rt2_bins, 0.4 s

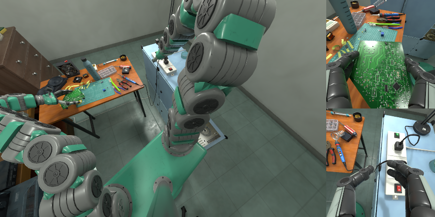R 521 -514 974, 62 -23 -75, -17 -97 15, 29, tips 0 -24 145, 12 22 146, -12 22 147. L 769 92 845, 0 -81 -59, -100 1 -1, 102, tips 0 62 145, 12 -55 147, -12 -58 147. Camera -3 -47 1474, 36 -35 -87, -70 -71 0

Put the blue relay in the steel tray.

0 162 191 111 123 121 144 198 128 128 128 128 128 128 128 128 128 128 128 128 128 128 128 80 128 128 128 128 128 128 128 128 128
